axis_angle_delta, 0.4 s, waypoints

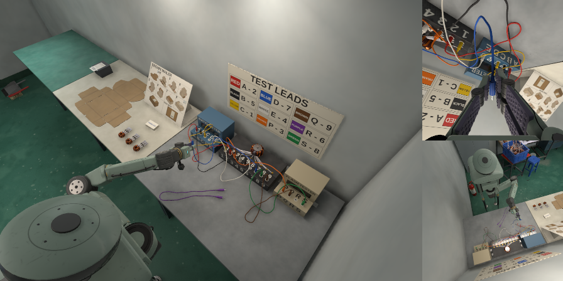R 702 219 182, 78 23 -58, -46 84 -29, 10. Base. Camera 262 -396 1122, 44 46 -77, 69 -73 -4

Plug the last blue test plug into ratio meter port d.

position: 4.7 1.4 0.9; rotation: 0.93 0.06 -0.37 43.2; gripper: 0.0
base: 0.0 0.0 0.0
